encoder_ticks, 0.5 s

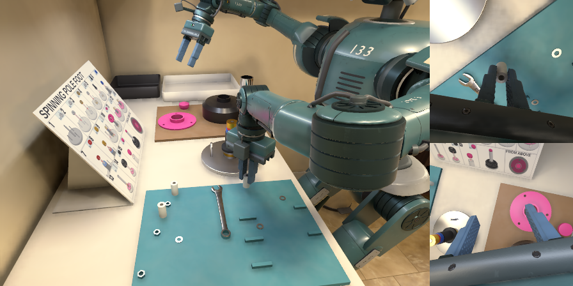R joints 133 71 -114 112 -79 71 15, 476 -300 266, 46 21 -86, 42 -91 0, 71. L joints 94 29 -104 119 -93 78 -51, 352 70 58, 1 0 -100, -63 77 0, 16. Torso joints 357. Base. Camera 517 580 477, -14 -85 -52, -99 16 0
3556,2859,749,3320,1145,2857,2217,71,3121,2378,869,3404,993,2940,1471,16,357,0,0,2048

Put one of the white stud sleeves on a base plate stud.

3556,2859,749,3320,1145,2857,2216,71,3142,2181,939,3182,1076,2994,1440,0,357,0,0,2048
